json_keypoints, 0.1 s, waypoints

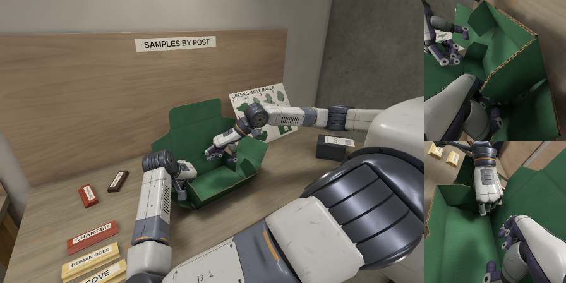R 567 98 91, 10 12 -99, 46 88 15, 31, tips 16 16 107, 16 78 107, 6 44 74, -10 40 66, -21 40 59. L 587 253 35, 49 6 -87, -13 99 0, 0, tips 17 -36 105, 20 -50 107, 6 -46 60, -10 -42 56, -22 -42 51. Base. Camera -16 465 508, 78 -45 -43, -52 -86 -5
{"right": {"points": [555.9, 83.9, 209.6, 555.8, 75.8, 87.2, 579.1, 120.0, 94.7], "thumb": [16.0, 15.5, 107.0], "index": [15.8, 78.4, 107.4], "middle": [6.2, 43.7, 74.3], "ring": [-9.8, 40.3, 66.1], "little": [-21.3, 39.6, 59.1]}, "left": {"points": [527.9, 245.7, 139.3, 585.7, 263.4, 35.2, 588.4, 243.6, 35.2], "thumb": [17.0, -36.2, 105.2], "index": [19.7, -50.3, 106.5], "middle": [6.2, -45.7, 60.3], "ring": [-9.7, -42.4, 56.4], "little": [-21.8, -41.5, 51.1]}, "base": [0.0, 0.0, 0.000]}

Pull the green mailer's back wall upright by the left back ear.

{"right": {"points": [580.7, 93.8, 260.8, 585.6, 95.8, 138.3, 617.9, 132.4, 150.5], "thumb": [15.9, 15.3, 106.9], "index": [15.6, 78.6, 107.4], "middle": [6.2, 43.7, 74.4], "ring": [-9.9, 39.8, 65.9], "little": [-21.0, 39.6, 59.1]}, "left": {"points": [529.4, 246.6, 123.6, 586.2, 264.8, 18.9, 588.9, 244.3, 18.9], "thumb": [19.8, -51.5, 96.8], "index": [22.4, -36.9, 97.1], "middle": [6.3, -44.6, 62.7], "ring": [-9.8, -42.2, 56.4], "little": [-21.0, -40.3, 52.4]}, "base": [-0.1, -0.2, 0.000]}
